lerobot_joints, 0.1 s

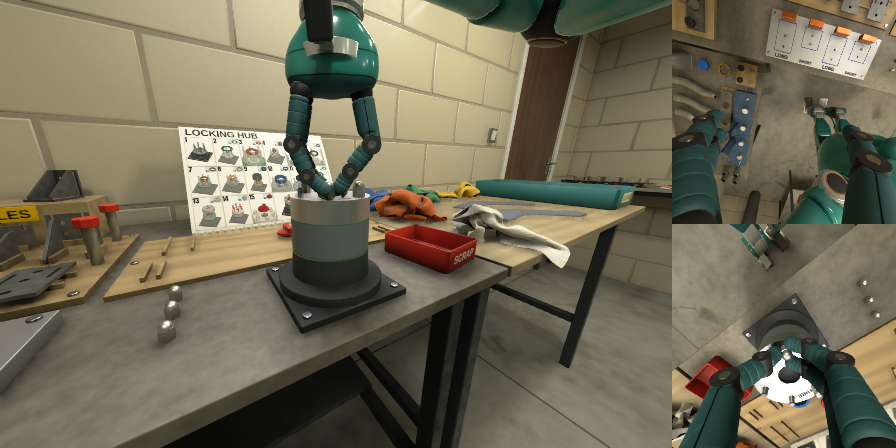R joints 103 83 -64 130 107 -92 25, 371 -219 999, 0 0 -100, 68 73 0, 0, tips 0 -10 145, 12 8 147, -12 8 146. L joints 27 135 19 85 -44 113 -72, 339 403 1263, 0 0 -100, 0 -100 0, 126, tips 0 75 145, 12 -74 147, -12 -74 147. Torso joints 434. Base. Head -40 15. Camera 175 -60 1019, 74 -62 -26, -64 -77 0
{"right_j1.pos": 103.1, "right_j2.pos": 83.1, "right_j3.pos": -64.1, "right_j4.pos": 129.8, "right_j5.pos": 107.0, "right_j6.pos": -91.9, "right_j7.pos": 24.6, "right_grip.pos": 0, "right_thumb_x.pos": 0.0, "right_thumb_y.pos": -9.6, "right_thumb_z.pos": 145.4, "right_index_x.pos": 11.5, "right_index_y.pos": 8.0, "right_index_z.pos": 146.8, "right_middle_x.pos": -11.5, "right_middle_y.pos": 7.9, "right_middle_z.pos": 146.4, "left_j1.pos": 27.3, "left_j2.pos": 135.0, "left_j3.pos": 18.9, "left_j4.pos": 84.9, "left_j5.pos": -44.1, "left_j6.pos": 113.5, "left_j7.pos": -72.0, "left_grip.pos": 100, "left_thumb_x.pos": 0.0, "left_thumb_y.pos": 75.1, "left_thumb_z.pos": 145.4, "left_index_x.pos": 11.5, "left_index_y.pos": -74.0, "left_index_z.pos": 146.6, "left_middle_x.pos": -11.5, "left_middle_y.pos": -74.0, "left_middle_z.pos": 146.5, "t1.pos": 433.9, "forward.pos": 0.0, "left.pos": 0.0, "turn_left.pos": 0.0, "pan.pos": -40.0, "tilt.pos": 15.0}

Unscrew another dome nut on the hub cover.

{"right_j1.pos": 101.3, "right_j2.pos": 82.5, "right_j3.pos": -62.0, "right_j4.pos": 129.4, "right_j5.pos": 106.7, "right_j6.pos": -93.0, "right_j7.pos": -4.3, "right_grip.pos": 0, "right_thumb_x.pos": 0.0, "right_thumb_y.pos": 0.7, "right_thumb_z.pos": 140.9, "right_index_x.pos": 11.5, "right_index_y.pos": 0.2, "right_index_z.pos": 143.8, "right_middle_x.pos": -11.5, "right_middle_y.pos": 0.9, "right_middle_z.pos": 143.8, "left_j1.pos": 27.3, "left_j2.pos": 135.0, "left_j3.pos": 18.8, "left_j4.pos": 85.0, "left_j5.pos": -44.1, "left_j6.pos": 113.4, "left_j7.pos": -72.1, "left_grip.pos": 100, "left_thumb_x.pos": 0.0, "left_thumb_y.pos": 75.1, "left_thumb_z.pos": 145.4, "left_index_x.pos": 11.5, "left_index_y.pos": -74.0, "left_index_z.pos": 146.6, "left_middle_x.pos": -11.5, "left_middle_y.pos": -74.0, "left_middle_z.pos": 146.6, "t1.pos": 434.2, "forward.pos": 0.0, "left.pos": -0.1, "turn_left.pos": 0.0, "pan.pos": -39.9, "tilt.pos": 15.0}
